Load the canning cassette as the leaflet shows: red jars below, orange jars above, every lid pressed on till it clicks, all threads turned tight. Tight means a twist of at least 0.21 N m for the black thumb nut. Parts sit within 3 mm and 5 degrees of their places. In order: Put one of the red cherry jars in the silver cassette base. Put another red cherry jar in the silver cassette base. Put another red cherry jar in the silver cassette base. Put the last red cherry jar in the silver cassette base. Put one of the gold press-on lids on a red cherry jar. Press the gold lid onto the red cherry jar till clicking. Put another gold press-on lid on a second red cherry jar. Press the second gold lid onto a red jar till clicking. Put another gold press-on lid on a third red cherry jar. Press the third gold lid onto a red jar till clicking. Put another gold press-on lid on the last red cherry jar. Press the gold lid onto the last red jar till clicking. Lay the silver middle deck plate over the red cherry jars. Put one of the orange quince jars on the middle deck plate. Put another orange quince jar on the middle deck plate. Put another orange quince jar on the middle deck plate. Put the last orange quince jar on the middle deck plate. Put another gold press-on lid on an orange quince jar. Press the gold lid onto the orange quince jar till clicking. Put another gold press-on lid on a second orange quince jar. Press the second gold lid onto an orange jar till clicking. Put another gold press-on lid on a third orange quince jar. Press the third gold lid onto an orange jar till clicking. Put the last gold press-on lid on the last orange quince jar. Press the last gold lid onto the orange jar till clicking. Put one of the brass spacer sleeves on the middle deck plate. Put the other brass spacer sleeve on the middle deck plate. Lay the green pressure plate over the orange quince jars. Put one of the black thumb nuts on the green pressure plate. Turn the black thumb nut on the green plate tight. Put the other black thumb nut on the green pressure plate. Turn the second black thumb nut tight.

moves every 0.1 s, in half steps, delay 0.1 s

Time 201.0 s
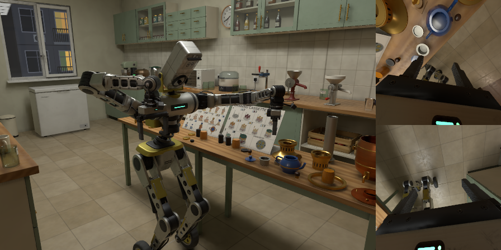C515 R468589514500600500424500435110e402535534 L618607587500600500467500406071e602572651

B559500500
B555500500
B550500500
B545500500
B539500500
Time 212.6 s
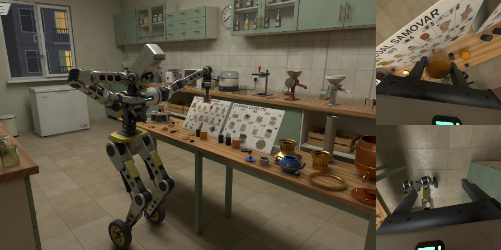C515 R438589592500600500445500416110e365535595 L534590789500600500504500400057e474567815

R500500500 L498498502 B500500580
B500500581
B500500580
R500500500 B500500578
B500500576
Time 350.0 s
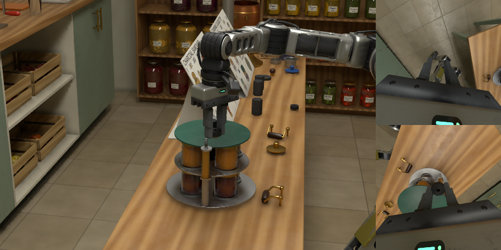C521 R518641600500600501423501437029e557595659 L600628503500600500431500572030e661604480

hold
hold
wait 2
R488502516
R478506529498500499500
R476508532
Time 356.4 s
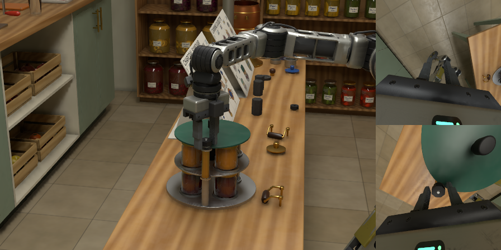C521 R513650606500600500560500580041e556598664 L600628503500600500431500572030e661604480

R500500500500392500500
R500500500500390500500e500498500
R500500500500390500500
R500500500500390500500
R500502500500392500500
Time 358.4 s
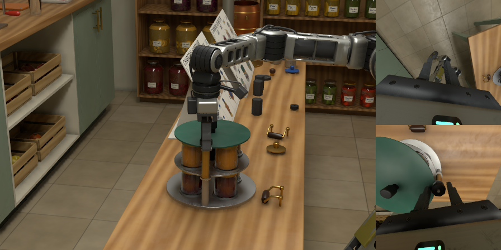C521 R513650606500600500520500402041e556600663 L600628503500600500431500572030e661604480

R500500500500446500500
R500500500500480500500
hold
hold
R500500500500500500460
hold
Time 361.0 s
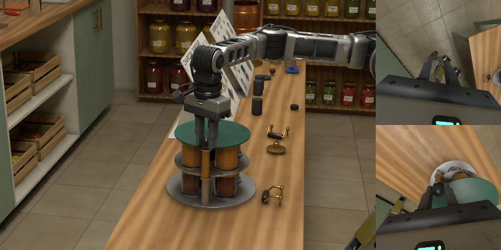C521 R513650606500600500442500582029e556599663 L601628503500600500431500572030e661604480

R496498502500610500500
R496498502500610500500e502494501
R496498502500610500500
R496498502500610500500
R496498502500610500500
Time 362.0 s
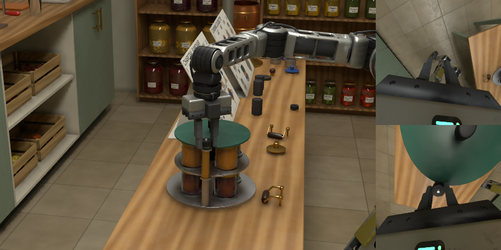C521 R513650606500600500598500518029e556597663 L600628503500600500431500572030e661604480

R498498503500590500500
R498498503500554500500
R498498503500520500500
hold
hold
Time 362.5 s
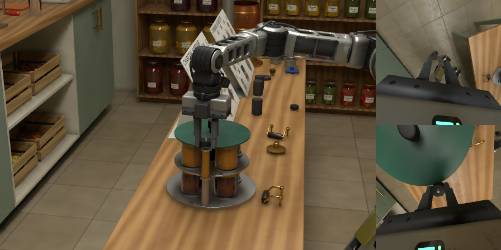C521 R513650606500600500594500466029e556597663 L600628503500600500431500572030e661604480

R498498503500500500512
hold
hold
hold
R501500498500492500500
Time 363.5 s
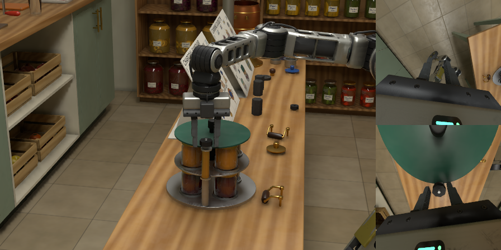C521 R512650606500600500598500522041e556598663 L600628503500600500431500572030e661604480

R500502500500390500500e500500500
R500500500500390500500
R500498500500390500500
R500500500500390500500
R500500500500392500500e500498500
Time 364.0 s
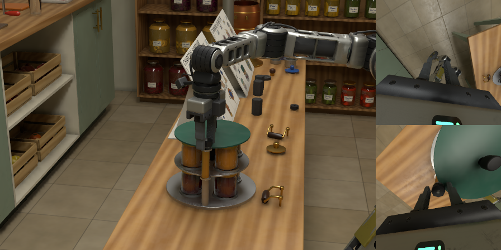C521 R512650606500600500534500594041e556599663 L600628503500600500431500572030e661604480

R500500500500392500500
R500500500500390500500
R500502500500390500500
R500500500500392500500
R500500500500392500500e500498500
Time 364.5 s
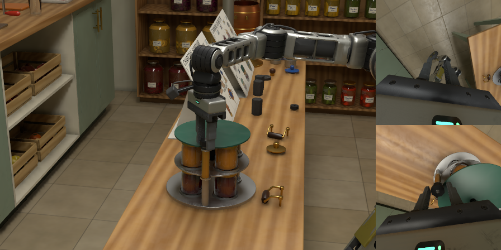C521 R512650606500600500439500579041e556600663 L600628503500600500431500572030e661604480

R500500500500390500500
R500500500500390500500
R500500500500392500500
R500500500500392500500e499498497
R500500500500390500500
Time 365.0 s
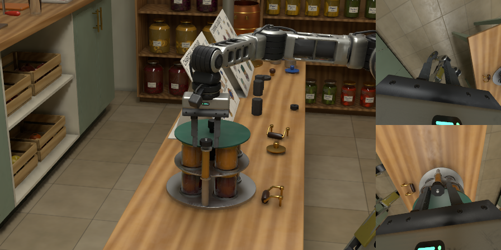C521 R513650606500600500400500491041e556600663 L600628503500600500431500572030e661604480

R500498500500390500500
R500500500500392500500
R500500500500392500500e499498497
R500500500500390500500
R500500500499390502500
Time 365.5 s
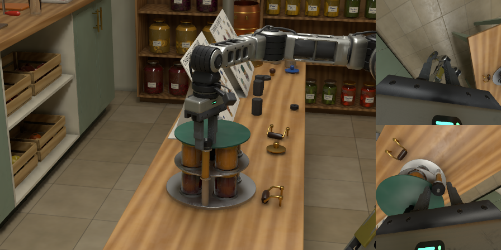C521 R512650606501600500454501411041e556600663 L600628503500600500431500572030e661604480

R500500500499392502500
R500500500500400500500e499496497
R500500500500412500500
R500500500500446500500
R500500500500480500500
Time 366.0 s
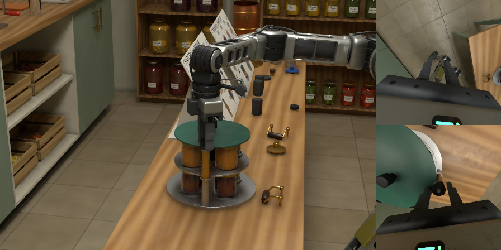C521 R513650606500600500540500408041e556600663 L600628503500600500431500572030e661604480

hold
hold
R500500500500500500460
hold
hold
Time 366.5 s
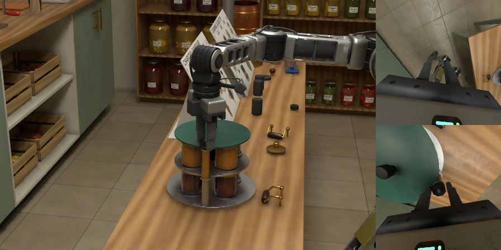C521 R513650606500600500544500410029e556600663 L600628503500600500431500572030e661604480

hold
R499500502500508500500
R499500502500540500500
R499500502500574500500
R499500502500596500500e501496503
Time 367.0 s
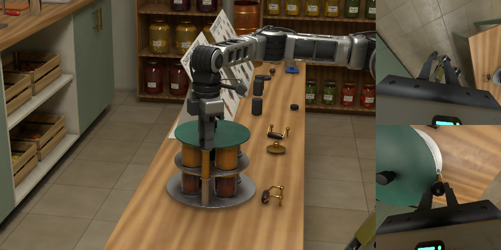C521 R513650606500600500517500402029e556601663 L600628503500600500431500572030e661604480

R499500502500606500500
R499500502500610500500
R499500502500610500500e501496503
R499500502500610500500
R499500502501610498500
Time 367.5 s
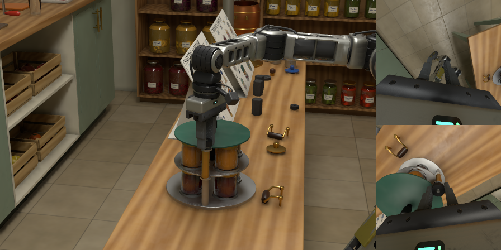C521 R513650606500600500427500431029e556600664 L601628503500600500431500572030e661604480

R499500502501610498500
R499500502500610500500e500494500
R499500502500610500500
R499500502501610498500
R499500502501610498500
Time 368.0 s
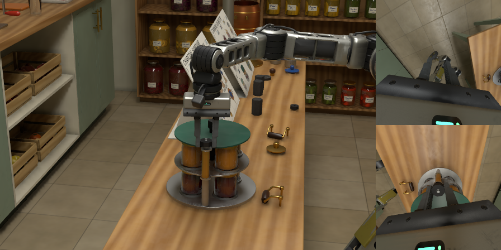C521 R513650606500600500403500525029e556600664 L601628503500600500431500572030e661604480

R499500502500610500500e500494500
R499500502500610500500
R497500501500610500500
R497500501500610500500e501494498
R497500501498610499500
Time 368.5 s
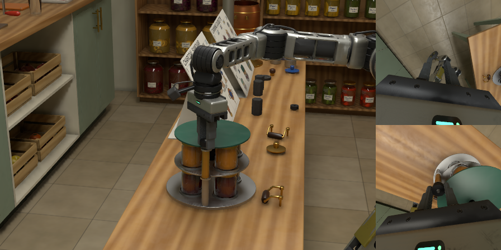C521 R513650606500600500469500595029e556599663 L601628503500600500431500572030e661604480

R496498502498610499500
R496498502500610500500
R496498502500610500500e502496501
R496498502500610500500
R498498503500610500500e500494500
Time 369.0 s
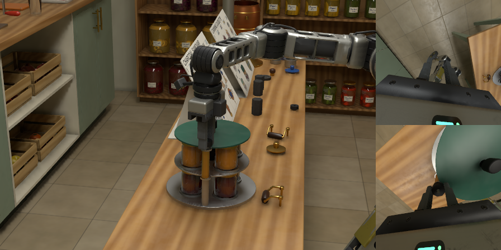C521 R513650606500600500563500578029e556598663 L601628503500600500431500572030e661604480

R498498503500610500500
R498498503500610500500e502492504
R498498503500610500500
R498498503500602500500
R498498503500588500500
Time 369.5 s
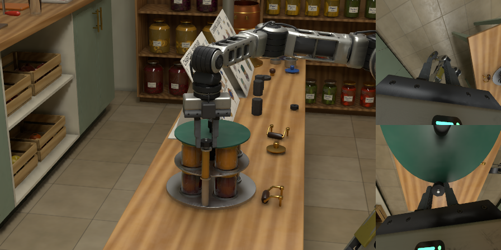C521 R513650606500600500600500491029e556597663 L600628503500600500431500572030e661604480

R498498503500556500500
hold
hold
hold
R498498503500500500512
hold
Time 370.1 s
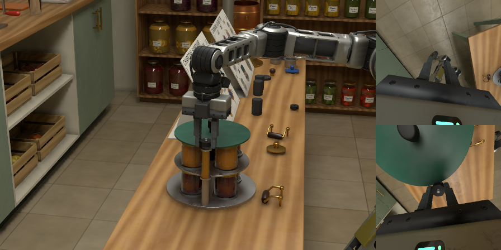C521 R513650606500600500594500467029e556598663 L600628503500600500431500572030e661604480

hold
hold
R501500498500478500500e502494501
R501500498500442500500
R501500498500414500500
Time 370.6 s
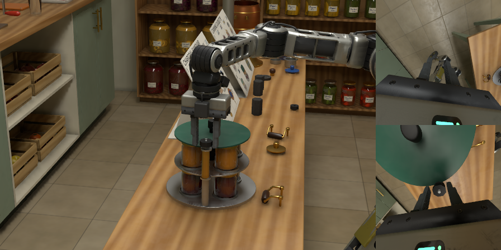C521 R512650606500600500597500477041e556597663 L600628503500600500431500572030e661604480

R500500500500398500500
R500500500500392500500e500500500
R500500500500390500500
R500500500500390500500
R500500500500392500500
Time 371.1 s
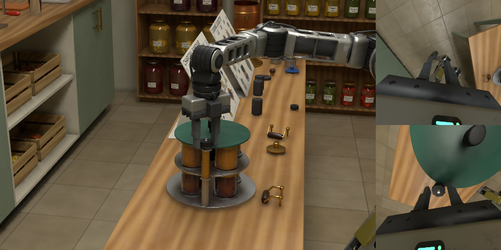C521 R513650606500600500575500566041e556598663 L601628503500600500431500572030e661604480

R500500500500392500500e500500500
R500500500500390500500
R500500500500390500500
R500500500500392500500e500500500
R500500500500392500500
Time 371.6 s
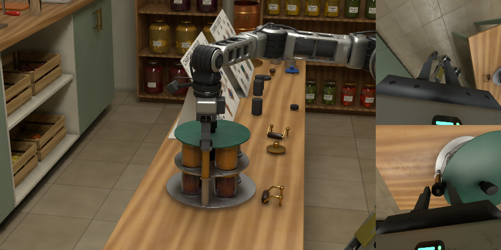C521 R513650606500600500484500599041e556599664 L600628503500600500431500572030e661604480

R500500500500390500500
R500502500500390500500
R500500500500392500500e500500500
R500500500500392500500
R500498500500390500500
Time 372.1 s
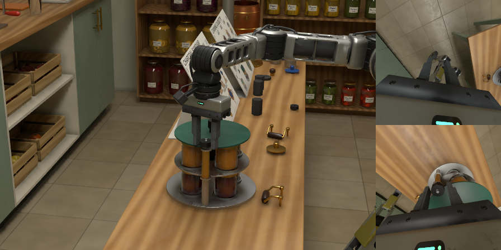C521 R513650606500600500408500540041e556599664 L600628503500600500431500572030e661604480

R500502500500390500500e499498497
R500500500500392500500
R500498500500392500500
R500500500500390500500
R500500500499390502500
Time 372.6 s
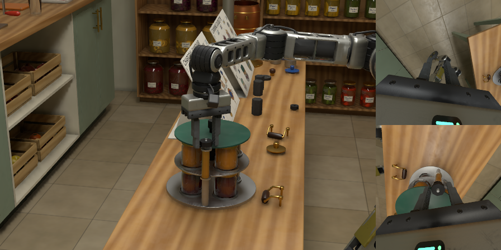C521 R513650606501600500417501444041e556600663 L600628503500600500431500572030e661604480

R500500500499390502500e498498499
R500500500500392500500
R500500500500392500500
R500500500500396500500
R499500502500402500500e500498500
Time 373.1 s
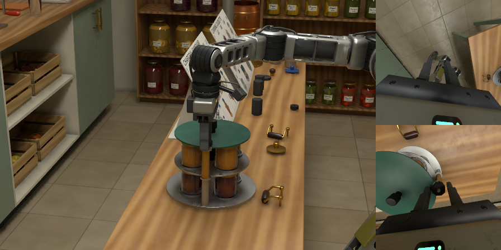C521 R513650606500600500502500400041e556601663 L600628503500600500431500572030e661604480

R500500500500426500500
R500500500499464502500
R500502500
hold
hold
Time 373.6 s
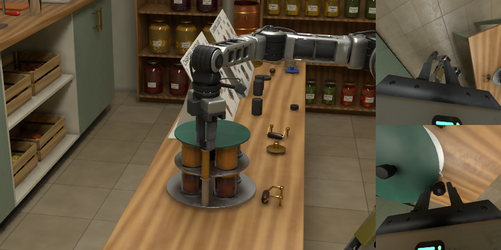C521 R512650606500600500543500410041e556601664 L600628503500600500431500572030e661604480

R500500500500500500460
hold
hold
hold
R499500502503522499500
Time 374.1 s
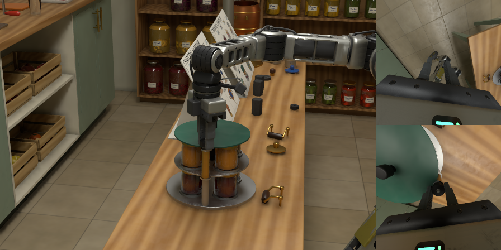C521 R513650606500600499544500410029e556601663 L601628503500600500431500572030e661604480

R499500502503558499500
R499500502500588500500e500492500
R499500502500602500500
R499500502501608498500
R499500502501610498500
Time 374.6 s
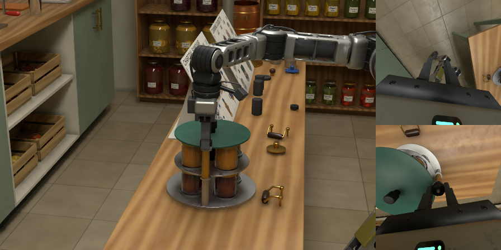C521 R513650606500600500469500405029e556600663 L601628503500600500431500572030e661604480

R499500502501610498500
R499500502501610498500e502496501
R499500502501610498500
R499500502501608498500
R499500502501608498500e501496498
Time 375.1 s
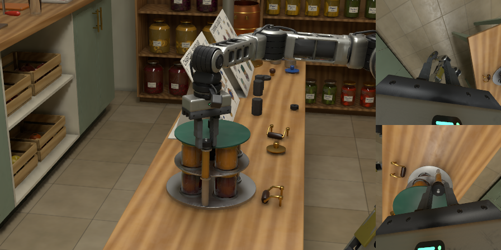C521 R513650606500600500403500475029e556600663 L601628503500600500431500572030e661604480

R499500502501610498500
R499500502501610498500
R497498501500610500500e502496501
R497498501500610500500
R497498501498610499500
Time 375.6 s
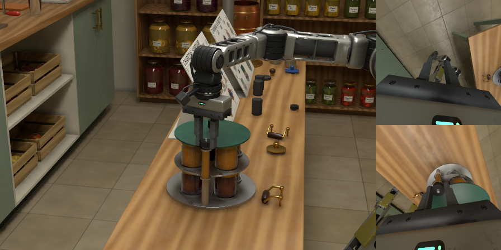C521 R513650606500600500427500568029e556599663 L600628503500600500431500572030e661604480

R497498501498610499500e500496500
R497498501498610499500
R497498501498610499500
R496498502500610500500e501492498
R496498502500610500500
